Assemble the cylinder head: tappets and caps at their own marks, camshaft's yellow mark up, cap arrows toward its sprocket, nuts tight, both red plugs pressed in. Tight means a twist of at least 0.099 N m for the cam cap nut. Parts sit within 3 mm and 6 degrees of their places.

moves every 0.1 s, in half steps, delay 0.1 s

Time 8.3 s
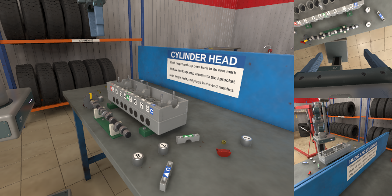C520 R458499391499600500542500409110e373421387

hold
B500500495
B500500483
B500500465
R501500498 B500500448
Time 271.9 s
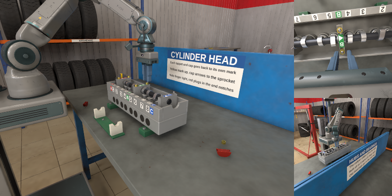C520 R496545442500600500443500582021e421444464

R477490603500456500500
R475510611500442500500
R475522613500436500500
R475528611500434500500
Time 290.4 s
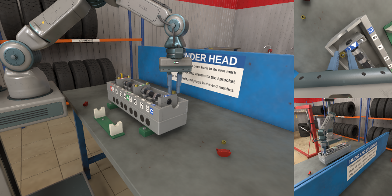C520 R523550403500600499406500465021e447455431

R500500500500378500500
R500500498500378500500
R500498500500380500500
R500498502500380500500
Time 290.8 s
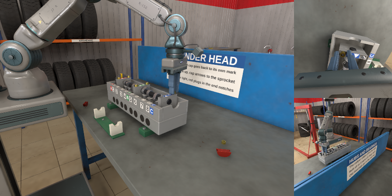C520 R523550403500600500457500410021e446453424

R500500500498378500500e497494473
R500500498498378500500
R500500500498380500500
R500500500500380500500
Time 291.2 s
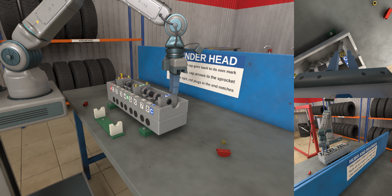C520 R523550403500600500542499409021e445451417

R500500500500378500500
R500498500498378500500
R500498500498380500500
R500500500500380500500
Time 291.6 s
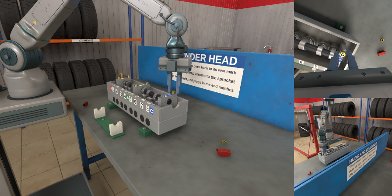C520 R523550403501600500596499473021e444451410

R500502500500378500500
R500500500498378500500
R498498500498380500500
R500500500500406500479
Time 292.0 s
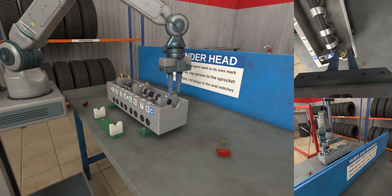C520 R523550403500600500582500557021e443452403

R500500500500452500500
R498502500500486500500
hold
R498502500500526500500
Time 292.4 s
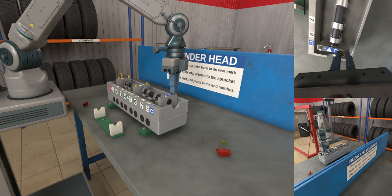C520 R523550403500600501560499580012e443453401

R498502500500574500500
R500502500502608500500
R500502500502622500500
R500502500502622500500
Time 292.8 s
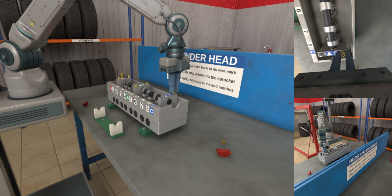C520 R523550403501600501596499528012e444452406

R500502500500622500500
R500502500500624500500
R500502500502624500500
R500502500502622500500
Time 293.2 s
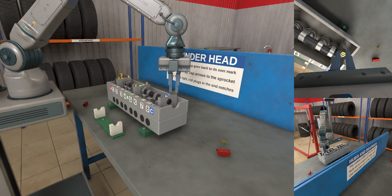C520 R523550403501600500588499453012e444451413

R500502500502622500500
R500502500502622500500
R500502500502622500500
R500502500502622500500
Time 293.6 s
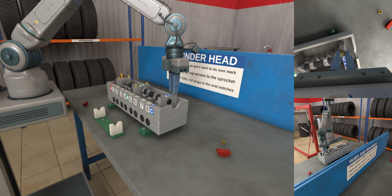C520 R523550403501600500521500402012e445452420

R500502498502622500500
R500504498502622500500e510514541
R500504498500622500500
R500504498500620500500
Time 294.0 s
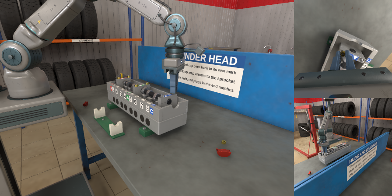C520 R523550403500600500438500422012e447454428

R500504498502620500500
R500504498502622500500
R500504498500622502500
R498504498500622502500
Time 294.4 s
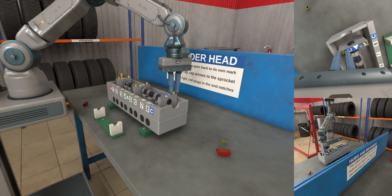C520 R523550403500600500400500507012e448457435

R498504498500622500500
R498504500500622500500
R498504500500622500500
R498504500502596502500
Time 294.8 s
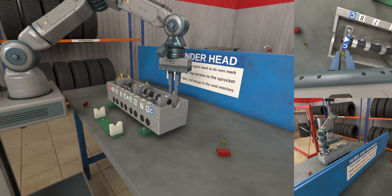C520 R523550403500600500433500574012e449461441

R498504500500548502500
R498504500500514500500
hold
hold
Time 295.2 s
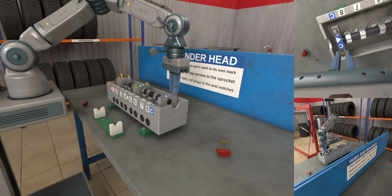C520 R523550403500600500461500592012e450462443

R498504500500498502510
R498504500500498502509
hold
hold
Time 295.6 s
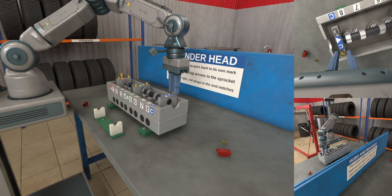C520 R523550403500600500461500592021e450462443

R498500500500474500500
R500500500500428500500
R500498498500392500500
R500498498500380500500
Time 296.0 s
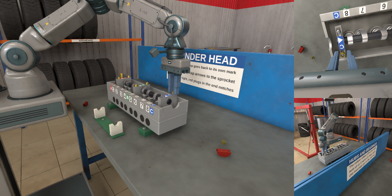C520 R523550403499600500433500574021e449460439

R500500500500378500500
R500500500500378500500e493484474
R500498500500380500500
R500498500500380500500
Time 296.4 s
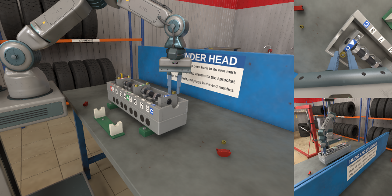C520 R523550403499600500400499496021e448456433

R500500500500378500500
R500500500500378500500
R500498500498380498500
R500500500498380500500
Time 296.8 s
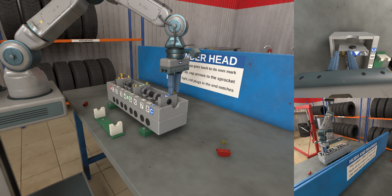C520 R523550403500600500447500415021e446453426

R500500500500378500500
R502500500500378500500
R500498500500380500500
R498498500498380500500
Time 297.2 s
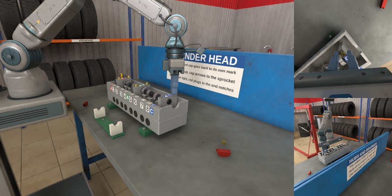C520 R523550403500600500521500402021e445452419

R500500500498378500500
R500500500498378500500
R500500500500380500500
R500500500500380500500
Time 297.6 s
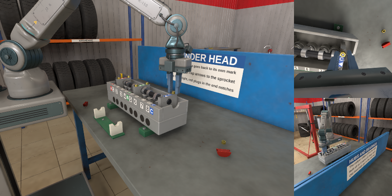C520 R523550403500600500593500463021e444451411

R500500500498378500500
R500500500498378500500
R500500500500380500500
R500500500500380500500
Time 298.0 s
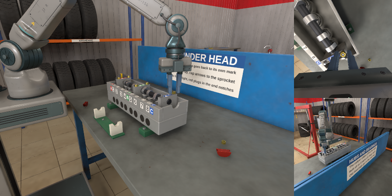C520 R523550403500600500593500538021e444452404

R500500500500404500479
R500500502500450500500
R500500500
hold
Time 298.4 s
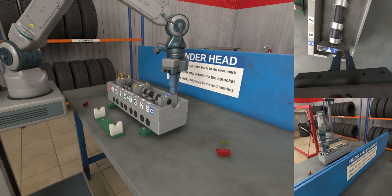C520 R523550403500600501560499580012e443453400

R498500500500528500500
R498500500500574500500
R498500500500608500500
R498500500500620500500
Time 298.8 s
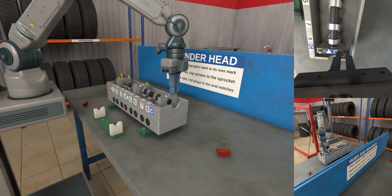C520 R523550403501600500588499547012e443452404

R500500500502620500500
R500500500502620500500
R500500500502622500500
R500500500500622502500
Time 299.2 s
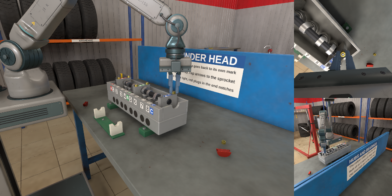C520 R523550403501600500596499473012e444451411

R500500500500622502500e507504544
R500502500502620500500
R500502500502620500500
R502502500500622500500
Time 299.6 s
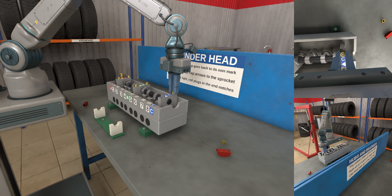C520 R522550403500600500531500405012e445452419

R502502500500622500500
R500502498500622500500
R500502498500620500500
R500502498500620500500
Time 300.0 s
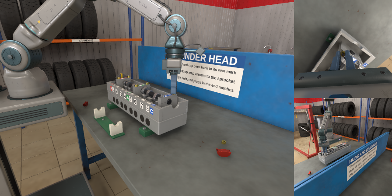C520 R522550403500600500456499410012e446454426

R500502498500622500500
R500502498502622500500
R500502498500622500500
R500502498500622500500
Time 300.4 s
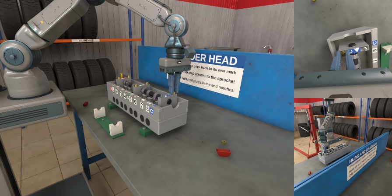C520 R523550403499600500403499475012e448456433

R498502498500620500500
R498502498500620500500
R498504498500622500500e509524537
R498504498500622500500
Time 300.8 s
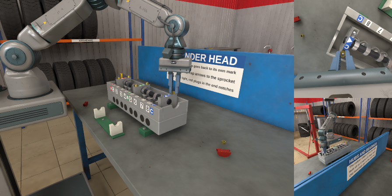C520 R523550403500600500426500567012e449460440

R498504500500596500500
R498504500500548500500
hold
hold
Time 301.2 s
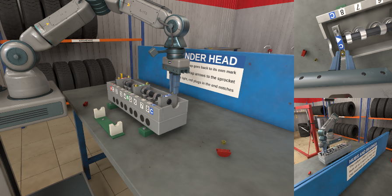C520 R523550403500600500461500592012e450462443

R498502500500500502510
R496502499500500502509
R498502500500492500500
R500502500500450500500
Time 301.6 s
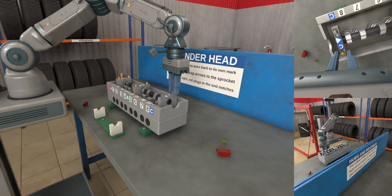C520 R523550403499600500461500592021e450462443

R500500500500406500500
R500498498500384500500
R500498500500380500500
R500500500500378500500
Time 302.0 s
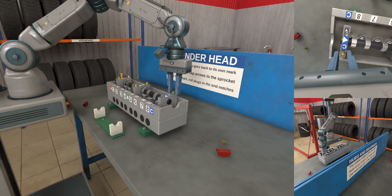C520 R523551403499600500413499549021e449459437

R500500500500378500500
R498498500500380500500
R500498500498380498500
R500500500498378500500
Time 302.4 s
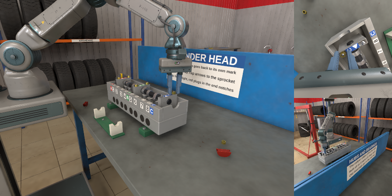C520 R523551403499600500406499465021e447455430

R500500500500378500500
R500500500500380500500
R500498498500380500500
R500498500498378500500e495494473
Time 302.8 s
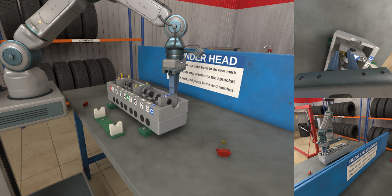C520 R523551403500600500467500406021e446453423

R500500500498378500500
R500500500500378500500
R500498500500380500500
R500500498498380500500
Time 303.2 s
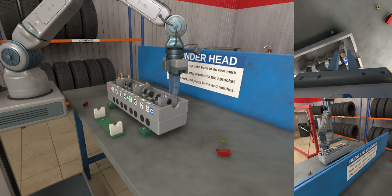C520 R523551403500600500551500414021e445452416

R500500500498380500500
R500500500498378500500
R500500500500378500500
R500500500500378500500
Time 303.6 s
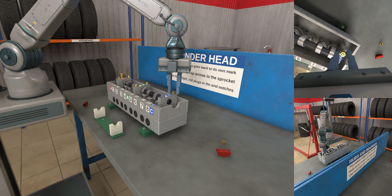C520 R523551403501600500599499484021e444452409

R500500500500380500500
R500500500498380500500
R500500500498388500479
R500500500500428500500
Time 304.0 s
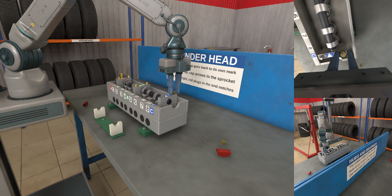C520 R523551403500600500576500565021e443453402

R498500500500472500500
hold
R498500500500508500500
R498500500500550500500
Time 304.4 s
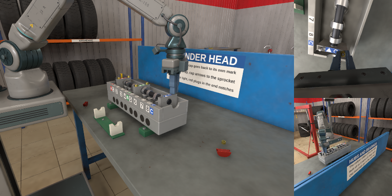C520 R523551403500600500561500579012e443453401

R498500500502594500500
R500500500502618500500
R500500500502624500500
R500500500500624500500
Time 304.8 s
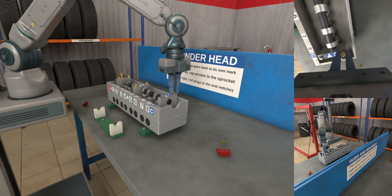C520 R523551403501600501597499526012e444452407

R500500500500622500500
R500500500502622500500
R500500500502624500500
R500502500502624500500
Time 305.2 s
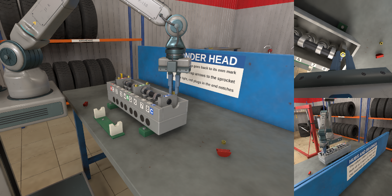C520 R523551403501600500581500442012e445451414

R500502500500622500500
R500502500500622500500
R500502500502624500500
R500502498502624500500e510512541
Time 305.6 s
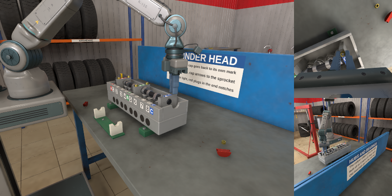C520 R523551403500600499506499400012e446452422

R500502498502622500500
R500502498500622500500
R500502498500624500500
R500502498502624500500
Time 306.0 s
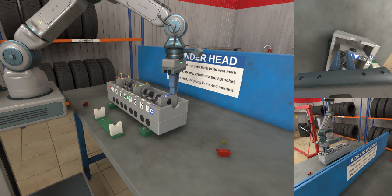C520 R523551403500600500427500432012e447455430

R500502498502622500500
R500502498502622500500
R498502498500624502500
R498502498500624502500
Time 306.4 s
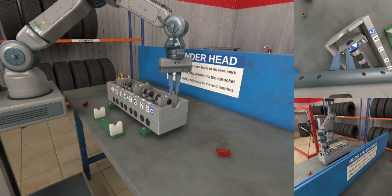C520 R523551403500600500401500514012e449458436

R498504498500622500500
R498504500500622500500
R498504500500616500500
R498504500500576502500
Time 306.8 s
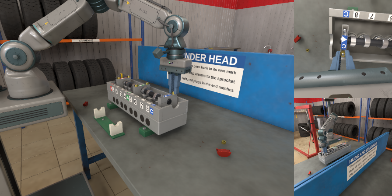C520 R523550403500600500455500589013e450462442

R498504500500532502500
hold
hold
R498504500500502500510
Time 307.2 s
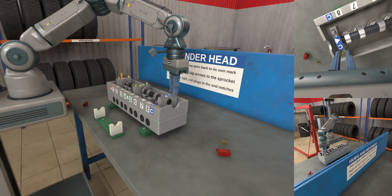C520 R523550403500600500467500595013e450463443

R498504500500502500508
hold
R500500500
R500498500
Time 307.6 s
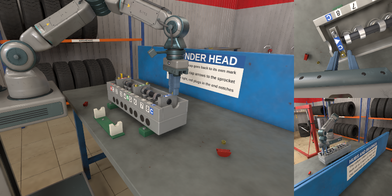C520 R523551403500600500468500595023e450463443

R500488500
R500476500
R500458500
R500450500
